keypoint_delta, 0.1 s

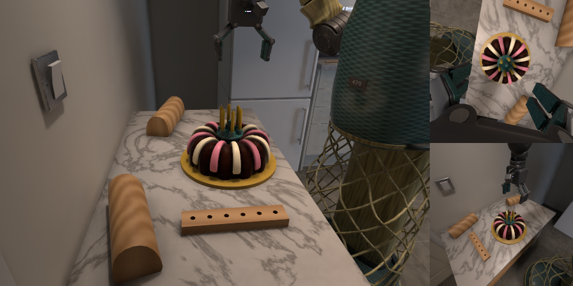R 75 146 771, -1 100 0, -99 -1 -12, 112. Base. Camera 462, 1 46 89, 100 -2 0

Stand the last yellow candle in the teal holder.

done
